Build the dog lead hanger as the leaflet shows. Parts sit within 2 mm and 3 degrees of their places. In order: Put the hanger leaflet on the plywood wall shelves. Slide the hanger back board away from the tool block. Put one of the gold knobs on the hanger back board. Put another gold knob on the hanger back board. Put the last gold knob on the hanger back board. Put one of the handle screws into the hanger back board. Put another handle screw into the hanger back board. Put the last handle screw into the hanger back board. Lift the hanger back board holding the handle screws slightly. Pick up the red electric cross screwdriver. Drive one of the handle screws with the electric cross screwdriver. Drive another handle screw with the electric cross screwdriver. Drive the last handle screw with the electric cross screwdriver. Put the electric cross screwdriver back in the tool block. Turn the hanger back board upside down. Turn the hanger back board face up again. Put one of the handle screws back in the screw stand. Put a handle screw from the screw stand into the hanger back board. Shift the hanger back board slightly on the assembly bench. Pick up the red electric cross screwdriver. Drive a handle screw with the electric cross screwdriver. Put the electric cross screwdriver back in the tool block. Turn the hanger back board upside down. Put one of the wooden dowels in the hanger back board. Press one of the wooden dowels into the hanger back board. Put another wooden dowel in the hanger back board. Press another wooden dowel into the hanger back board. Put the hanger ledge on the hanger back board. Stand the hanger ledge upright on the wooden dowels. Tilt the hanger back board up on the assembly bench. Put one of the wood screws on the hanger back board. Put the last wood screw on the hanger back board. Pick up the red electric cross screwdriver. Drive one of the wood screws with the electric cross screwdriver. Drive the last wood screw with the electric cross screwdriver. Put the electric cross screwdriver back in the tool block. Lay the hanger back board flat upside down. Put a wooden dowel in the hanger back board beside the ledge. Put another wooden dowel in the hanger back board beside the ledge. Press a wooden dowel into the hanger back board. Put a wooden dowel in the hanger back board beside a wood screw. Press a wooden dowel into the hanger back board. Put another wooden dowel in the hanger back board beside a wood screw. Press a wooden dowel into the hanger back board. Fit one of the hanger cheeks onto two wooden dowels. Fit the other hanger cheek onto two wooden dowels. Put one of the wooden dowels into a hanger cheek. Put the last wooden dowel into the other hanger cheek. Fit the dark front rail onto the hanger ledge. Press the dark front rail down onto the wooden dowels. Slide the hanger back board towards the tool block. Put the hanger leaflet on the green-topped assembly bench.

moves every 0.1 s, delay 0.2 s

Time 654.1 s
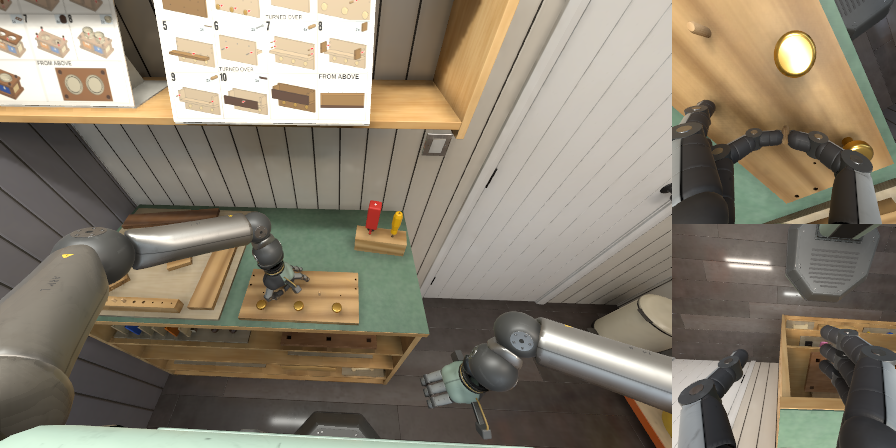C547 R570684275499600500400499491084t500448645i523549646m500550647r477550647e634587247 L455686345502600503432504427003t500513628i523418643m500492630r477408638e399582306 E502547

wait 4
Lt500498499m500505497
Lt500499500m500502499
Lt500501500m500500501
Lm500499500
Lt500501500m500499500
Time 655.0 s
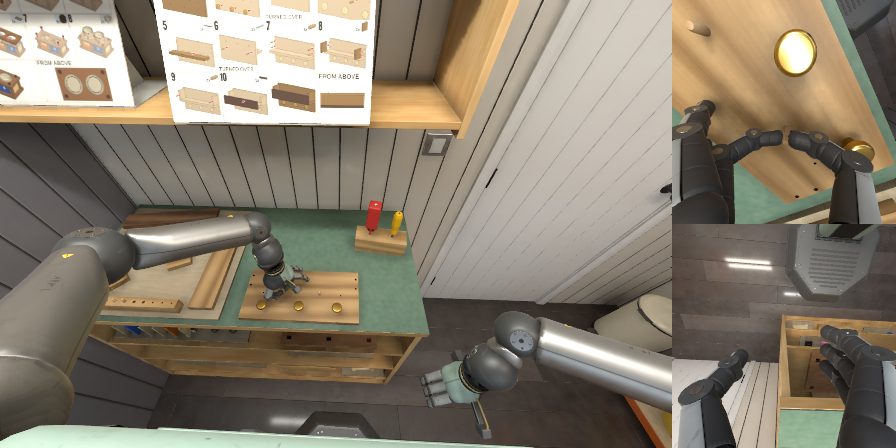C547 R570684275499600500400499491084t500448645i523549646m500550647r477550647e634587247 L455687346503600503432504427004t500513628i523418643m500492630r477408638e400582306 E502547

Lt500501500
Lt500502500m500498500
Lt500504500m500496500
hold
Lt500501500i500492495m500496500r500496497
L500499499i500488493r500493495
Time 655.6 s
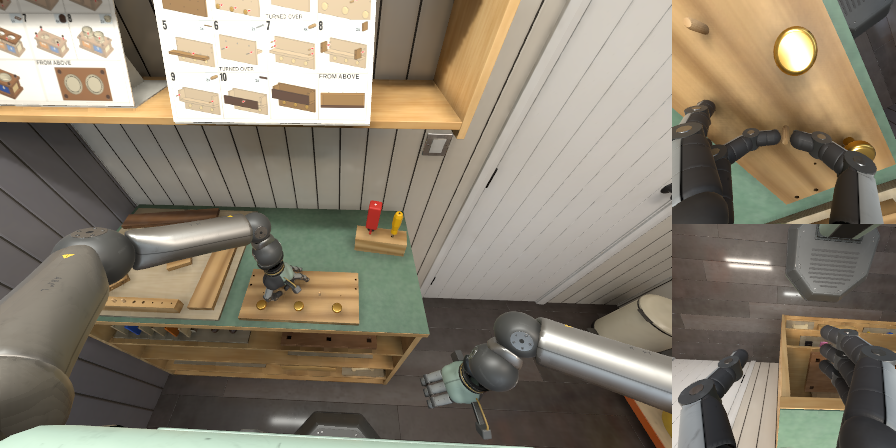C547 R570684275499600500400499491084t500448645i523549646m500550647r477550647e634587247 L455687345502600503432504427009t500516629i523418643m500489630r477408638e400582305 E502547

L500494499i500487492
L500487499i500490493r500495496
L500487500i500492494r500496497
L501491501i500493495r500496497
L503495503r500496496
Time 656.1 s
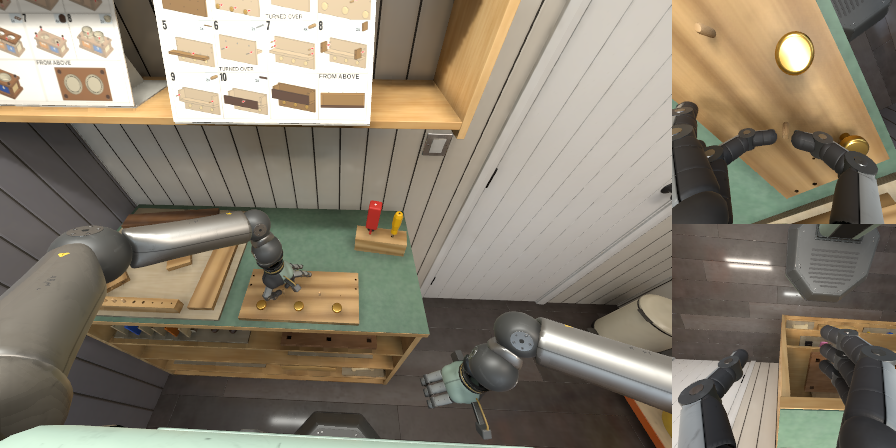C547 R570684275499600500400499491084t500448645i523549646m500550647r477550647e634587247 L455684345503600503432504427014t500517629i523404634m500485630r477402634e399581305 E502547

L506498504i500497498
L506501504
L504503502
L501506500r500499499
L499509499
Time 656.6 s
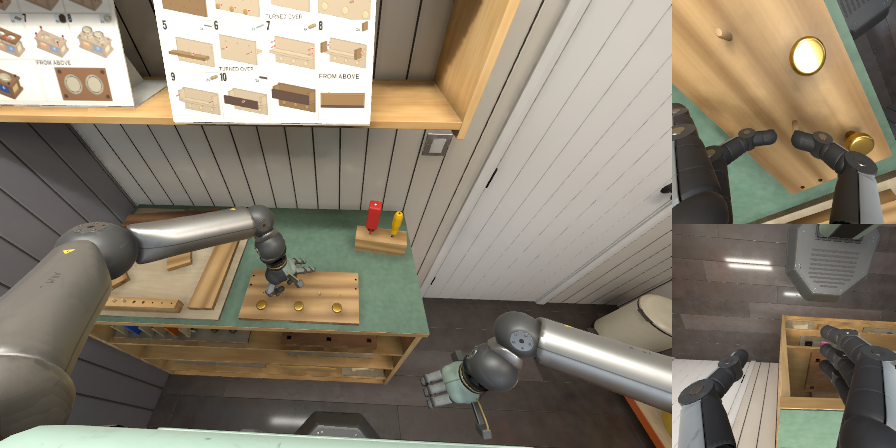C547 R570684275499600500400499491084t500448645i523549646m500550647r477550647e634587247 L457683347502600503432504427014t500517629i523398630m500485630r477398630e401580307 E502547

L499511499t500500501
L500513499
L500512500t500501503
Lt500502504
Lt500502506
